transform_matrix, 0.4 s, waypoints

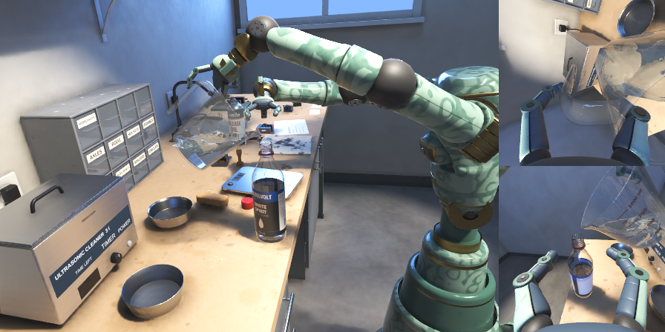R 516 155 277, -17 98 -12, 98 18 0, 52, tips 0 -32 96, 0 31 97. L 611 298 362, 77 21 -60, -58 -16 -80, 40, tips 0 29 96, 0 -22 96. Camera 312 976 519, 26 -88 -41, -96 -25 -7
right matrix: -0.022 0.984 -0.174 0.516 0.120 0.176 0.977 0.155 0.992 0.000 -0.122 0.277; gripper: 0.052; thumb: 0.000 -0.032 0.096; index: 0.000 0.031 0.097
left matrix: 0.261 -0.582 0.770 0.611 -0.965 -0.159 0.207 0.298 0.002 -0.797 -0.603 0.362; gripper: 0.040; thumb: 0.000 0.029 0.096; index: 0.000 -0.022 0.096

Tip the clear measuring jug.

right matrix: -0.018 0.985 -0.169 0.515 0.125 0.170 0.977 0.155 0.992 -0.004 -0.127 0.277; thumb: 0.000 -0.032 0.097
left matrix: 0.260 -0.583 0.770 0.610 -0.965 -0.159 0.207 0.297 0.002 -0.797 -0.604 0.361; gripper: 0.025; thumb: 0.000 -0.009 0.077; index: 0.000 0.022 0.063
